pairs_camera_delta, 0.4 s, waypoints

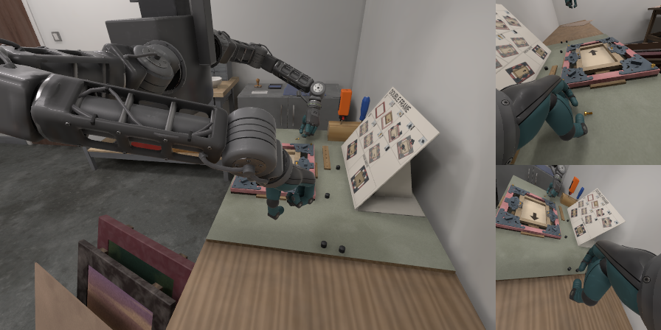R 78 92 517, 5 85 52, 73 -39 57, 10, tips 17 29 106, 17 65 108, 6 43 74, -10 40 66. L 251 -135 1210, -33 82 47, -4 -51 86, 10, tips 18 -30 107, 17 -65 108, 6 -44 74, -10 -40 66. Base. Camera 1392, -5 -85 -52

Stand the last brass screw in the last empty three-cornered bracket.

R: position x=+0 y=+0 z=+0 thumb thumb_x=+0 thumb_y=+0 thumb_z=+0 index index_x=+0 index_y=+0 index_z=+0 middle middle_x=+0 middle_y=+0 middle_z=+0 ring ring_x=+0 ring_y=+0 ring_z=+0 | L: position x=+0 y=+8 z=+4 rotation rx=+0.6 ry=+7.1 rz=+6.2 grip=-1 thumb thumb_x=+0 thumb_y=+0 thumb_z=+0 index index_x=+0 index_y=+0 index_z=+0 middle middle_x=+0 middle_y=+0 middle_z=-1 ring ring_x=+0 ring_y=+0 ring_z=+0 | base forward=+0 left=+0 turn_left=+0.0
